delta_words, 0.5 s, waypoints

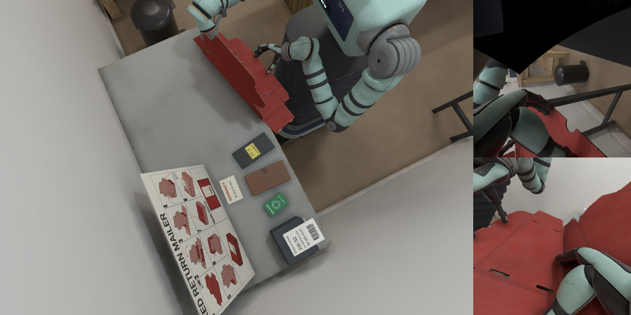R -53 940 538, 1 100 -1, 46 -1 -89, 81, tips 10 -21 98, 18 99 100, 4 100 99. L 108 1002 571, -57 75 -35, 49 -3 -87, 72, tips 13 3 105, 17 -82 105, 4 -82 105. Base. Camera 1772, 0 98 18, 100 0 0

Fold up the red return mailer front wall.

R right 4 down 36 near 11 tipaway 0 close 1t502499499i500503497m499500500 L down 1 tipaway 0 close 1t501500499i501500500m500500500 B500500500
